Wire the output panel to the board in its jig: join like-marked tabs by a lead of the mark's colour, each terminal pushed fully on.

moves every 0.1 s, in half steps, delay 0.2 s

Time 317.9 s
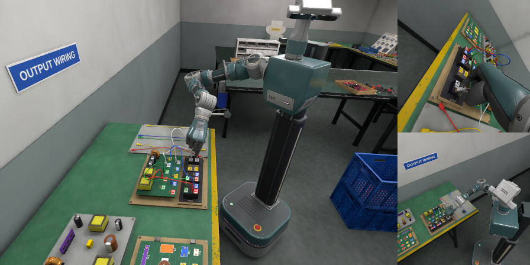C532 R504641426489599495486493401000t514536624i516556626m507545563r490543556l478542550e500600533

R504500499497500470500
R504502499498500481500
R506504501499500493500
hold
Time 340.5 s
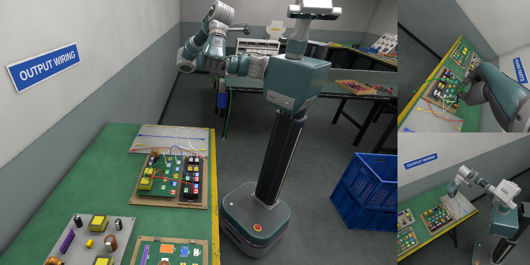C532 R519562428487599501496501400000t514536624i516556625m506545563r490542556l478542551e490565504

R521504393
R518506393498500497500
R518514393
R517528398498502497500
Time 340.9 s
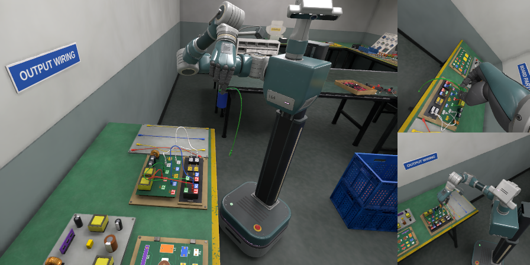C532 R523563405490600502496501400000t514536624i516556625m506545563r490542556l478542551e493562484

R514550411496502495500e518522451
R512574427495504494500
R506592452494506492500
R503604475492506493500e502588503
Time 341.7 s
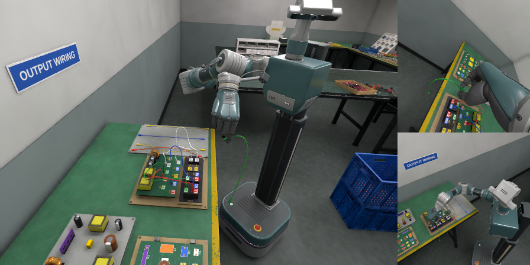C532 R526596382499600496489496401000t514536624i516556625m506545563r490542556l478542551e497584475

R432576504496504485500
R410554504497504482500
R395534505497502482500t503514496r500501500
R392528508498500484500
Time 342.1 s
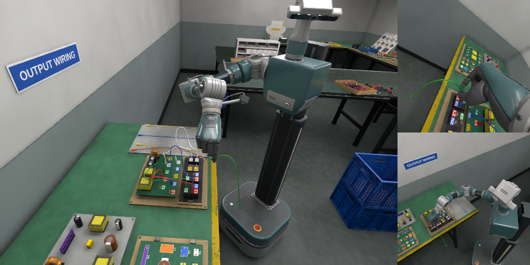C532 R513613382510599493485495401000t514536624i516556625m506545563r490542556l478542551e497595486

R396532510498500484500
R408540508498502484500
R444528506500502490500
hold
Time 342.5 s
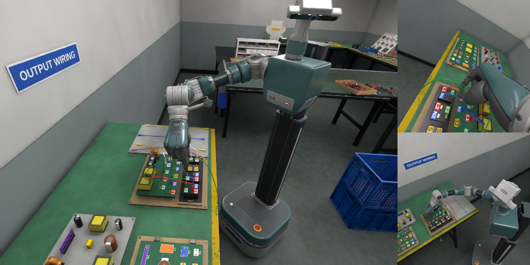C532 R491620384523597491484495401000t515536624i516556625m506545563r490543556l478542551e497598490

R504498499
hold
R503500500
R496508501
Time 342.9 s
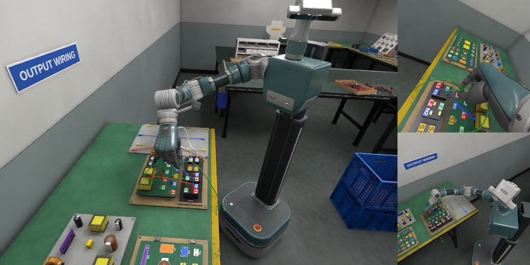C532 R488621384525597492484495401000t515536624i516556625m506545563r490543556l478542551e497598490

R466536506499500496500
R442564510499500488500
R435578510499500486500
R446570506500500490500
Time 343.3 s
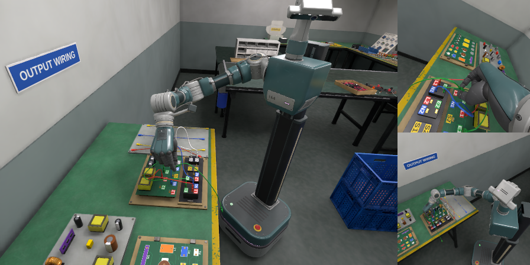C532 R482629386528595491484496401000t515536624i516556625m506545563r490543556l478542551e498601489

R479548493499500496500
R508522484499500498500
R515506486
hold
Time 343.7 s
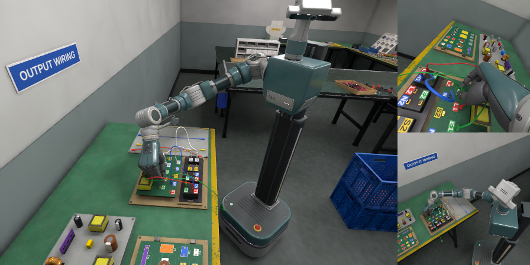C532 R476640385534594491484496401000t515536624i516556625m506545563r490543556l478542551e500603485

R503498500
hold
hold
hold
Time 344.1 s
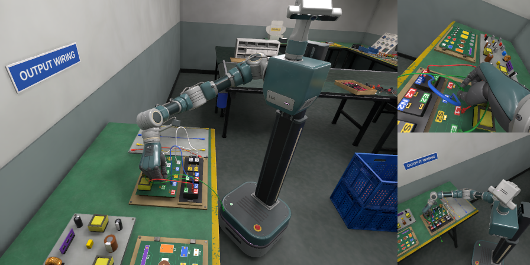C532 R476640384534594491484496401000t515536624i516556625m506545563r490543556l478542551e501604485

R493514501
R484528499
R487526500
R494510499
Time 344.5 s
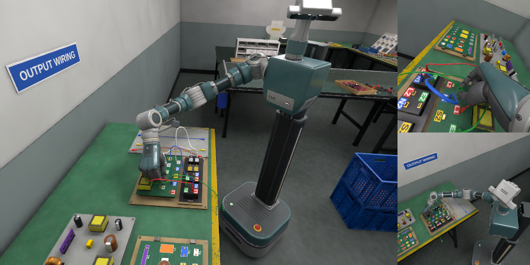C532 R474643384534594491484496401000t515536624i516556625m506545563r490543556l478542551e501604483

R500500500501500504500t501514495i502487495
R501498502500500510500
R501498502500500513500
R500498500501500512500e496492508
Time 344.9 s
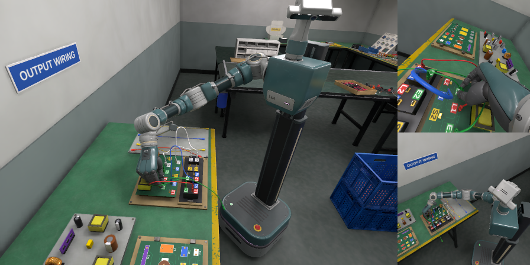C532 R473644384531595491484496401000t516536624i516556625m506545563r490543556l478542551e501604483

R498498501501500512500
R498498501501500512500
R498498501501500512500
R498498501501500512500
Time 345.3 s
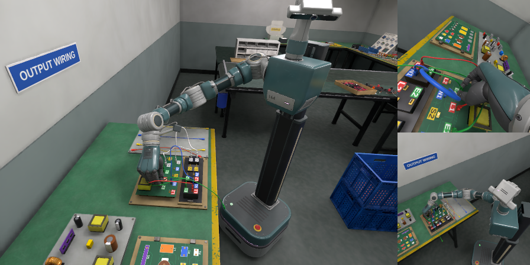C532 R473644384523597492485495401000t516536624i516556625m506545563r490543556l478542551e500603485

R498500501
R498502501
R498502501500500503500
hold
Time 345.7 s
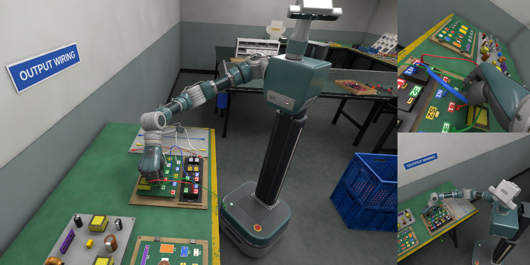C532 R472644384518598492485495401000t516536624i516556625m506545563r490543556l478542551e500603486

hold
hold
hold
R497502500t500515495i502486495
